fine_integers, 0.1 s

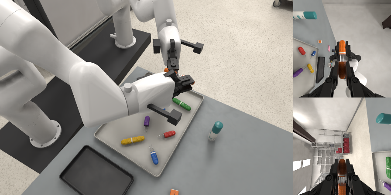R 538 -94 1050, 62 77 -13, -2 -15 -99, 17. L 485 -39 1046, 46 -89 0, 0 0 100, 17. Camera 613 -440 1465, -29 51 -81, 89 45 -3
53820,-9368,105013,-16582,5142,-5655,1713,48533,-3948,104631,15354,3775,3748,1722

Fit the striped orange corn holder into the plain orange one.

53595,-9400,105014,-16577,5146,-5650,23,48529,-3973,104632,15355,3770,3744,25
